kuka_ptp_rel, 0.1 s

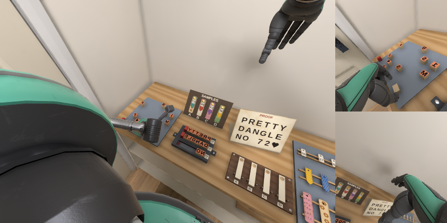R joints 110 11 -85 77 -109 86 -115, 552 52 1224, 0 0 -100, 100 0 0, 96, tips 15 -12 123, 21 106 124, 4 106 125, -13 107 122, -28 104 102. L joints 6 71 -46 136 15 -102 151, 300 329 869, 25 -2 -97, -7 -100 0, 25, tips 15 -19 124, 15 -75 126, 6 -44 74, -10 -41 66, -22 -39 59. Torso joints 335. Base. Head 37 46. Camera 83 49 1390, 52 42 -74, 60 -80 -3

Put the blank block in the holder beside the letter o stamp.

L: PTP_REL {A1 -0.07, A2 -0.12, A3 -0.11, A4 -0.26, A5 -0.18, A6 0.20, A7 0.01}
L: GRIP(25.1)
